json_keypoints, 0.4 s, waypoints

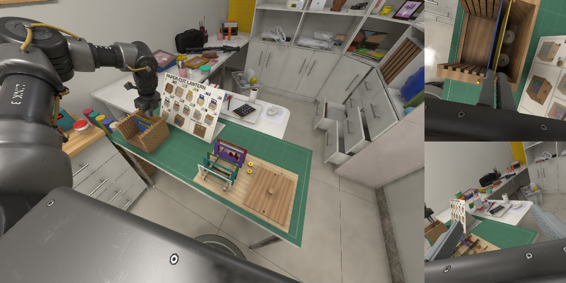R 414 -438 383, 83 56 -7, 54 -83 -15, 110. L 565 499 193, 6 31 -95, 98 -19 0, 6. Base. Head 18 49. Camera 124 25 644, 62 20 -76, 31 -95 0
{"right": {"points": [314.2, -504.4, 391.7, 378.4, -384.0, 392.8, 448.9, -491.6, 373.6]}, "left": {"points": [557.2, 461.1, 306.4, 577.3, 496.4, 192.8, 552.2, 501.2, 192.8]}, "base": [0.0, 0.0, 0.000], "head": [0.317, 0.861]}

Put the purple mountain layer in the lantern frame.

{"right": {"points": [313.9, -504.7, 391.6, 378.1, -384.3, 392.8, 448.5, -491.9, 373.7]}, "left": {"points": [547.1, 307.6, 300.3, 567.7, 342.6, 186.5, 540.4, 347.8, 186.6]}, "head": [0.316, 0.861]}
